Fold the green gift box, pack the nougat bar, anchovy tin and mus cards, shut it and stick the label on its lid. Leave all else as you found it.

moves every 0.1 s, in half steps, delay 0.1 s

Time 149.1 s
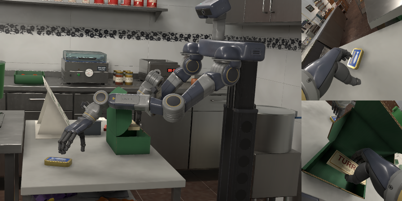C509 R480605742500600500404500471050t515514624i521578625m504579625r487578621l473583609e506595816 L425620672495600495577507563084t515503624i521404626m504404626r487403621l472403606e527573679

hold
R500528500 L504520501500502500500
R496556497 L506538501
R496568497 L506536501
R496566497e530520519 L504522503
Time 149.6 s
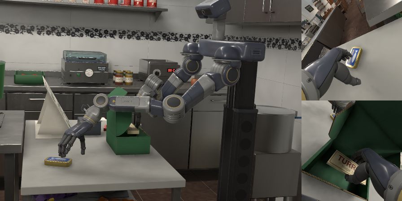C509 R480611741501600500404500471050t515514624i521578625m504579625r487578621l473583609e509598818 L425625672495600496578507562084t515503624i521404626m504404626r487403621l472403606e528574680

R496566497e526516516 L512510502
R496562497e527516512 L522508499
R498546500e521512507 L537506493
R500526500 L552506492m500503500
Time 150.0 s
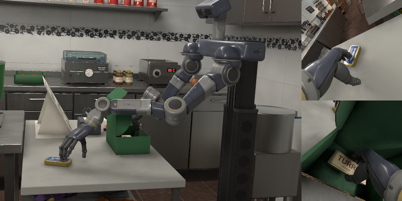C509 R479626741501600500404501471050t515514624i521578625m504579625r487578621l473583609e516602821 L427627672494600495578508562085t515503624i521404626m504401625r487403621l472403606e530576679

L564506489m500504500
R502500500 L570506490e555530470
L570506490m499505501e556528474
L568502492m500501500e553528482
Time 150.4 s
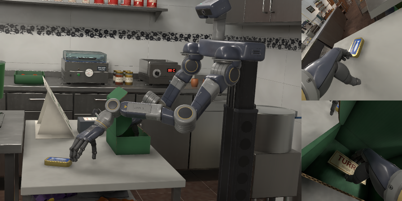C509 R478629740500600500404500471050t515514624i521578625m504579625r487578621l473583609e518603822 L439627670493600495578508562085t515503624i521402625m504404625r487403621l472403606e541583673

L558498492m500499500e546522487
L545498495
L529498498
L516494500
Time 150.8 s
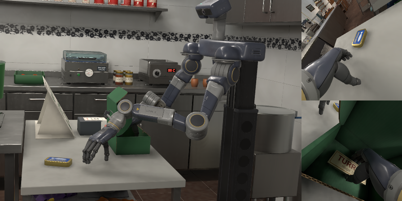C509 R478629740500600500404500471050t515514624i521578625m504579625r487578621l473583609e518603822 L451628669494600495578507562084t515503624i521404626m504404625r487403621l472403606e552589670

L508474499
L502454498502496500500
L489458492505480505500
L476474486511460510500
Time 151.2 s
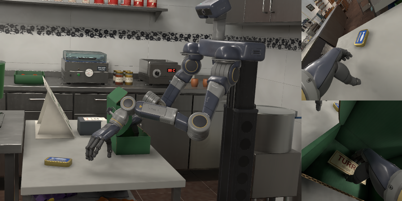C509 R478629740500600500404500471050t515514624i521578625m504579625r487578621l473583609e518603822 L453623668494600496577507563084t515503624i521404626m504404625r487403621l472403606e553588669

L471480479512450514500
L471482479512450514500e455478514
L471482479512450512500
L471482479510450514500
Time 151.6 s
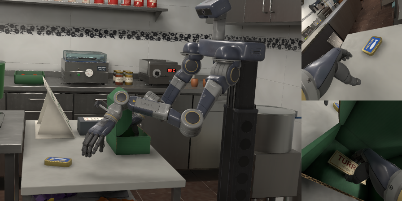C509 R478629740500600500404500471050t515514624i521578625m504579625r487578621l473583609e518603822 L447618664486599502551506586084t515503624i521404626m504404625r487403621l472403606e544585671

L472484482510450514500
L476484484510454512500
Rt499519497i499488498m501496499r501497500l500499500 L485488492507472507500
hold
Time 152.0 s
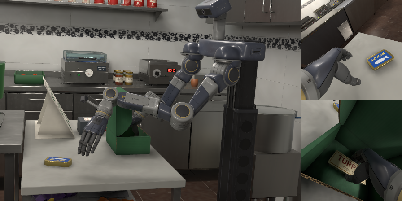C509 R478629740500600500404500471050t515514624i521578625m504579625r487578621l473583609e518603822 L440615660476597503516501599084t515503624i521404626m504404625r487403621l472403606e534580676

hold
hold
hold
hold
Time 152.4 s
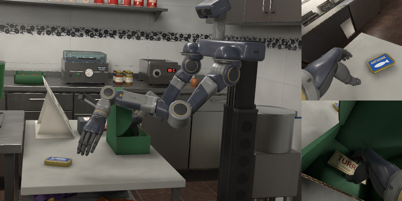C509 R478629740500600500404500471050t514514624i521578625m505579625r488579622l473582609e518603822 L439614659475597503512500599084t515503624i521404626m504404625r487403621l472403606e533579677

hold
R504498503t501519497l500499500
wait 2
R502498500
R502500500t501514498i499491499m500497499r500498500l500499500
Rt500505500i500497500m500499500r500499500
Rt500499500i500501500m500501500r500501500l500501500
Rt500498500i500502500m500502500r500502500l500503500
Rt500497500i500503500m500503500r500504500l500504500
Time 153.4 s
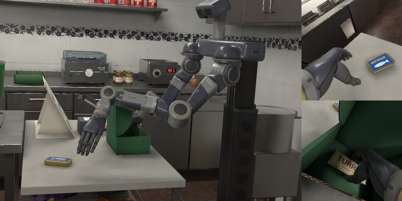C509 R479629740500600500404500471053t514512624i521580625m505580625r488580622l473581609e518603822 L439614659475597503512500599084t515503624i521404626m504404625r487403621l472403606e533579677

Rt500497500i500504500m500504500r500505500
Rt500488500i500512500m500512501r500512500l500508499 L502498500
Rt501487500i500514500m500514501r500514500l500511498
Rl500509498
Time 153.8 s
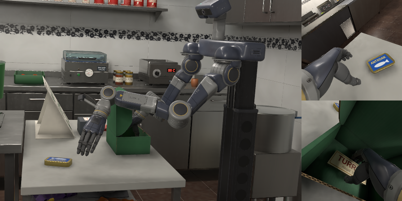C509 R479629740500600500404500471069t514505625i521588626m505588625r488589622l473588609e518603822 L439614659475597503512500599084t515503624i521404626m504404625r487403621l472403606e533579677

hold
R499490504499502504500l499503499
R492448513498512516500
R490404527496522528500
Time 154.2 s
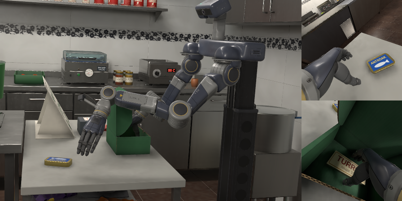C509 R478627741498600499404498473084t515497624i521596625m505596626r488596622l472596607e518603822 L439614659475597503512500599084t515503624i521404626m504404625r487403621l472403606e533579677

R512392544495524532500e486492500
R537404560496522528500e499498508
R548426582496520524500e522510526
R544446596497518518500e555524537
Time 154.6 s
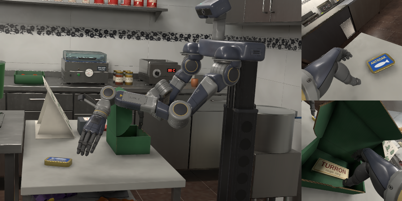C509 R481606751476597497404476490084t515497624i521596625m505596626r488597622l472597606e517602822 L439614659475597503512500599084t515503624i521404626m504404625r487403621l472403606e533579677

R527468589498512512500e586532535
R509484576501508506500e601532527
R500490569501508504500e585520529
R494490568499508506500e543500549
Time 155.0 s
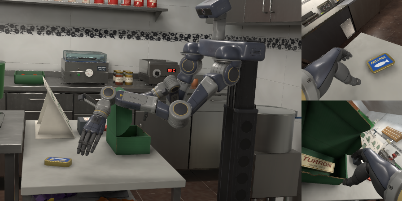C509 R485599770468595499405468499084t515497624i521596625m505596626r488597622l472597606e533609830 L439614659475597503512500599084t515503624i521404626m504404625r487403621l472403606e533579677

R480494578499506504500
R468500590500506500500
R457502601499508496500
R443504611499506494500
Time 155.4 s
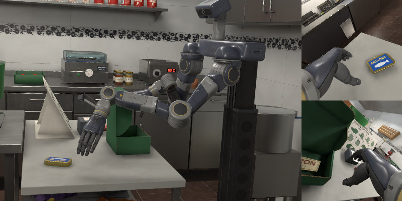C509 R479598787466594500406466504084t515497624i521596625m505596626r488597622l472597606e539605846 L439614659475597503512500599084t515503624i521404626m504404625r487403621l472403606e533579677

R430508615500504488500
R422514614501502482500
R419522607501498478500e492458551
R416530601500494474500e472448552
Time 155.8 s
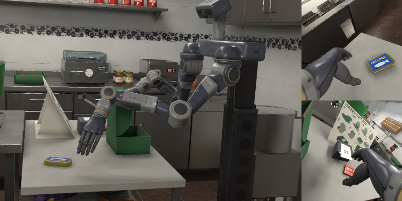C509 R463601812477597501403477506084t515497624i521596625m505596626r488597622l472597606e545597862 L439614659475597503512500599084t515503624i521404626m504404625r487403621l472403606e533579677

R425544582498492471500
R445562556500492472500
R469558530501494480500
R491530507501498490500
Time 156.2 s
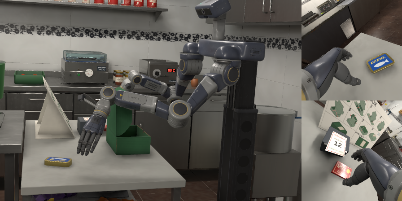C509 R449612828498600500400498500084t515497624i521596625m505596626r488597622l472597606e539587870 L439614659475597503512500599084t515503624i521404626m504404625r487403621l472403606e533579677

R502506498500500498500
hold
hold
hold
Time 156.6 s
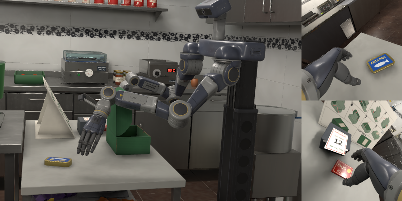C509 R449614828500600500400500500084t515497624i521596625m505596626r488597622l472597606e538587870 L439614659475597503512500599084t515503624i521404626m504404625r487403621l472403606e533579677

hold
R503500496
R503500496
hold
hold
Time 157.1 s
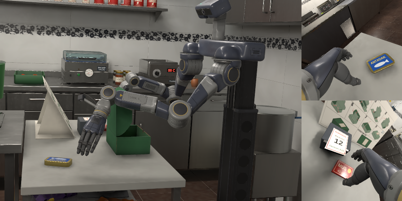C509 R448614828500600500400500500084t515497624i521596625m505596626r488597622l472597606e538587870 L439614659475597503512500599084t515503624i521404626m504404625r487403621l472403606e533579677

R502498498
R501498496 L505500497 B500500499
R499498494500498500500 L507500493500498500500 B500501497
R495500493 L509498491500496500500 B500502494
R494498489500496500500 L512498488 B500503492
R492498485 L517500484500496502500 B499503490
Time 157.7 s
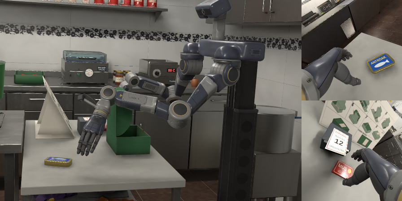C509 R448615828500600500400500500084t515497624i521596625m505596626r488597622l472597606e537587870 L439614659475597503511500599084t515503624i521404626m504404625r487403621l472403606e533579677

R491498482500496500500 L519500481500494502500 B499504488
R489498482500494500500 L521498479500494500500 B499504486
R485498478500492502500 L524498477502494500500 B499505484
R483498475500492502500e472490498 L524500473502494500500 B499506483
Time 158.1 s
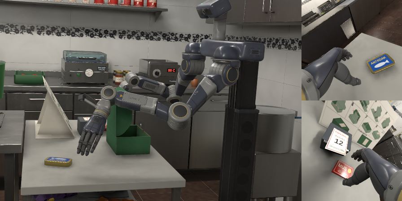C509 R449614828501600500400501499084t515497624i521596625m505596626r488597622l472597606e538586869 L439614659474597502511501599084t515503624i521404626m504404625r487403621l472403606e533581675

R482498473500494500500e470488500 L527498472500492500500e513500484 B499506482
R480498471500492500500 L529498468500492500500 B499506480
R480498471500492500500 L529498468500492500500 B499507479
R480498471500492500500 L531500470500492500500 B499507478
